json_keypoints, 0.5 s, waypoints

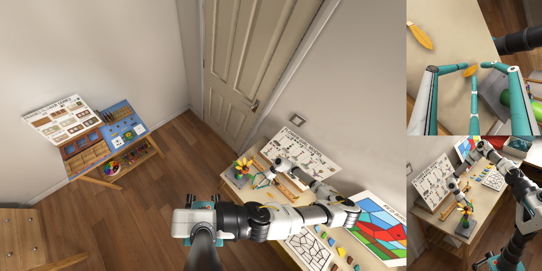R 230 -406 39, -39 41 -82, 35 89 28, 37, tips 0 -25 200, 22 12 199, -21 13 200. Base. Camera 49 -11 1155, 49 1 -87, 2 -100 -1
{"arm": {"points": [276.5, -455.4, 137.5, 219.9, -431.0, 30.6, 240.0, -380.3, 46.8], "thumb": [0.0, -24.7, 199.5], "index": [21.6, 12.3, 199.5], "middle": [-21.5, 12.8, 199.6]}, "base": [0.0, 0.0, 0.000]}

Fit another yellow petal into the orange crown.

{"arm": {"points": [277.2, -448.8, 115.4, 220.2, -425.1, 8.7, 239.5, -374.2, 24.7], "thumb": [0.0, -24.4, 199.5], "index": [21.0, 12.4, 199.6], "middle": [-21.3, 12.6, 199.6]}, "base": [0.1, 0.0, 0.000]}
